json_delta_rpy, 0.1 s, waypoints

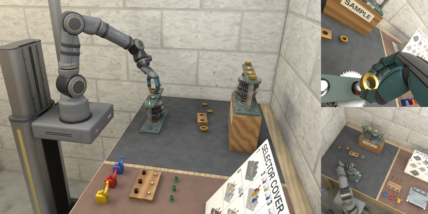R 392 163 1019, 0 0 -100, 80 -60 0, 30, tips 13 18 105, 20 61 105, 4 60 105. Base. Camera 669 -1031 1478, -18 89 -41, 98 20 0

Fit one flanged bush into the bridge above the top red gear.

{"arm": {"position": {"x": 0.6, "y": 0.0, "z": -9.3}, "rotation": {"roll": -0.4, "pitch": -0.1, "yaw": 0.0}, "grip": 0.20, "thumb": {"thumb_x": 1.1, "thumb_y": 29.0, "thumb_z": -10.0}, "index": {"index_x": -1.4, "index_y": -15.4, "index_z": -4.0}, "middle": {"middle_x": 0.0, "middle_y": -15.1, "middle_z": -5.3}}, "base": {"forward": -0.1, "left": -0.5, "turn_left": 0.0}}
